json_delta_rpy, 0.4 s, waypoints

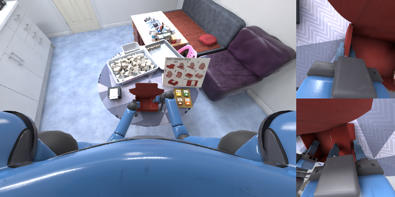R 499 -79 68, 25 33 -91, -1 -94 -34, 48. L 512 118 25, 59 -1 -81, -1 -100 0, 13. Base. Head 0 62. Camera 91 0 897, 47 0 -88, 0 -100 0

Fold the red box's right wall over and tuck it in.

{"right": {"position": {"x": 4.4, "y": 3.2, "z": -6.4}, "rotation": {"roll": -7.8, "pitch": -9.0, "yaw": -2.2}}, "left": {"position": {"x": 1.1, "y": 0.7, "z": -6.4}, "rotation": {"roll": 0.0, "pitch": -1.1, "yaw": 0.0}, "grip": 0.10}}
